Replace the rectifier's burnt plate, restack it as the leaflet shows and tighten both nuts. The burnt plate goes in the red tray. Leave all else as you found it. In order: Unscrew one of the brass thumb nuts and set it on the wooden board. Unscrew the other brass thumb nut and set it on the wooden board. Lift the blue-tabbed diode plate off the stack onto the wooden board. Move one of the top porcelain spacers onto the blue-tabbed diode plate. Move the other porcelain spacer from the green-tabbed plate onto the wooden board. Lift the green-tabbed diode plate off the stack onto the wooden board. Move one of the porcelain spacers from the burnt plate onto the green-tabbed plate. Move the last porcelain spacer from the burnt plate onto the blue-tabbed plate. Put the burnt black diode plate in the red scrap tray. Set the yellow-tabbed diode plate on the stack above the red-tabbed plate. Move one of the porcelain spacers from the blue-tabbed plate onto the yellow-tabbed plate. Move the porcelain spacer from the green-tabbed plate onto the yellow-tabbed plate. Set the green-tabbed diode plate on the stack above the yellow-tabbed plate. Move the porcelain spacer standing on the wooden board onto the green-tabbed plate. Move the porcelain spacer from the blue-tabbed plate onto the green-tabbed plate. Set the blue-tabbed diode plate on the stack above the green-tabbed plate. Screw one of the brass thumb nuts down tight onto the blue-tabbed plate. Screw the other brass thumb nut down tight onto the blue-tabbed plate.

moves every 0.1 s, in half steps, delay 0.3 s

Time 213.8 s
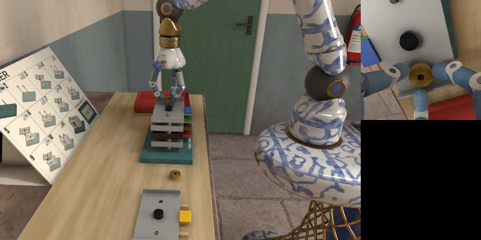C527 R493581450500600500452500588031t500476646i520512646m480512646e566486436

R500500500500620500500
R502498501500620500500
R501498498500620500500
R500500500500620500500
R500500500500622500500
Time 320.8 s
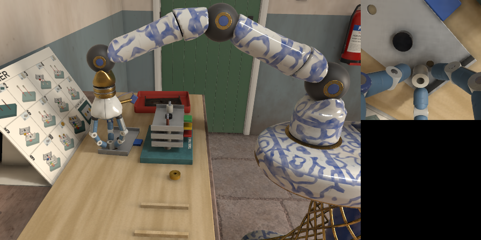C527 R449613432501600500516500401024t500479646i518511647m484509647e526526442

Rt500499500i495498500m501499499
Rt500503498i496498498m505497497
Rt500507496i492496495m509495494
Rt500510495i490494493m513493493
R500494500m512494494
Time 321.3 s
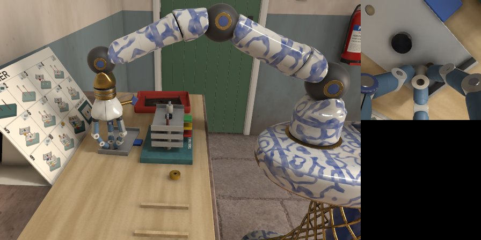C527 R449613432500600500516500401017t500482647i514508647m487507647e526526442

R501484498t500509496i490495495m511493494
R513462499500506500500m510493494
R528442497500514500500
R549428495500520500500
R566422492500524500500
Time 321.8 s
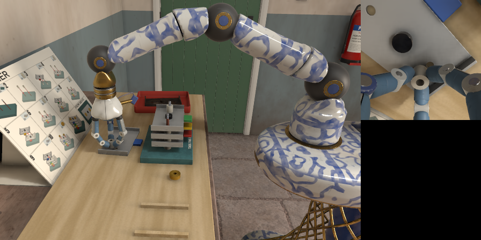C527 R449612432501600500516500401014t500484646i514507646m489507646e526526442

R579422491500524500500
R584426490499524497500i490494495m509492495
R587432489499524497500
R591436487499526497500
R588446487499524497500
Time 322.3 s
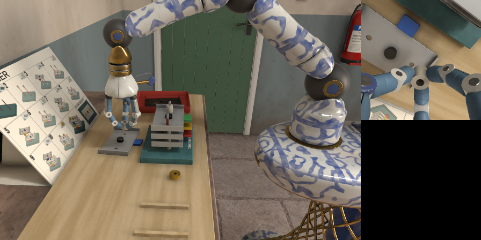C527 R465591431499600500495500400014t500484646i514507646m489507646e544501441

R580460489499520497500
R558482493499514497500
R534500496499508497500
R514506497499504497500
hold
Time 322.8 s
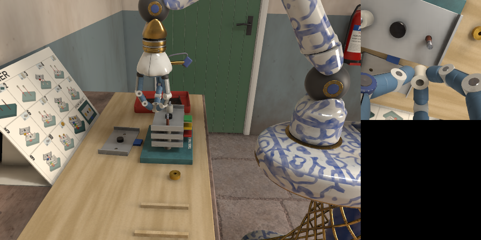C527 R487578428499600500475500403014t500483646i513507646m489507647e565487439

hold
hold
hold
R502500501
R506504502i491494495m509491494
R509506501
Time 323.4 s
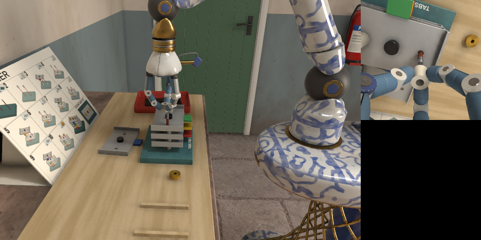C527 R490578427501600500472500404014t500483646i513507646m489507647e565487439

R509506501
R506508502
R502510501
R500512500
R500512500
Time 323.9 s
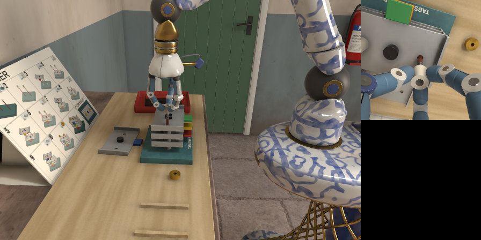C527 R492580427501600500472500404014t500483646i514507646m489506647e566486439

R502510501
R502510501
R500510500
R500510500
R500512500
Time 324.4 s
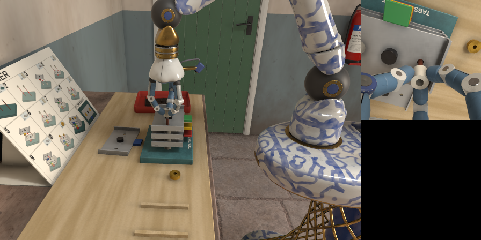C527 R492583428501600500472500404014t500483646i514507646m489506647e565487439

R500512500
R500512500
R500510500
R500510500
R500512500
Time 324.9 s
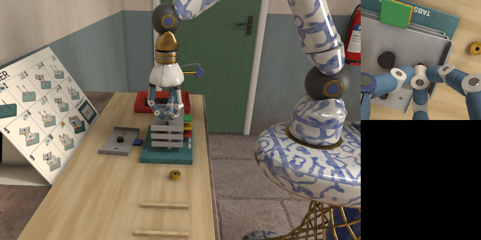C527 R492586428501600500472500404014t500483646i514507646m489506646e564487439

R500512500
R500510500
R500506500
hold
hold
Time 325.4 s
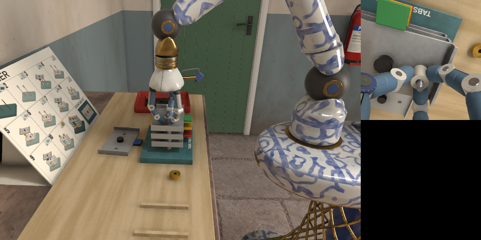C527 R492589428501600500472500404014t500483646i514507646m489506646e563488439

Rt500505498i495496498m505495497
R500498500t500501500i499499500m501499500
Rt500499500i501500500m499500500
R500496500t500499500i501501500m499501500
R500484500t500498499i501501499m498501499
R499468502t500498499i502502499m498501499
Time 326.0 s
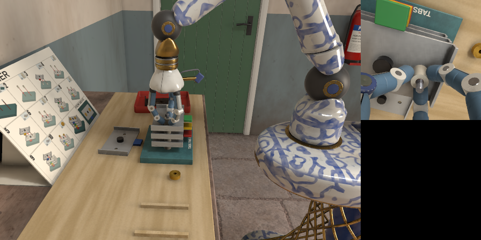C527 R492589427501600500472500404016t500482647i514507647m488507647e563488439

R489454505500504500500t500493500i506504500m491505500
R476450510500510500500t500491500i508505500m489506500
R453466519500512500500t500494501i507504501
R433490527500514500500t500497500m495503500
R419518534500516500500
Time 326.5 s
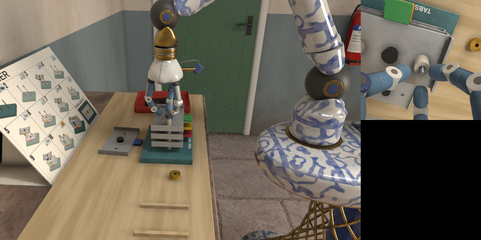C527 R489580429500600500469500405031t500475646i520511646m481511646e564487439

R416538535500516500500i501501500
R420552533502516501500
R424560530501516503500
R432568526501516503500
R440576524501516503500
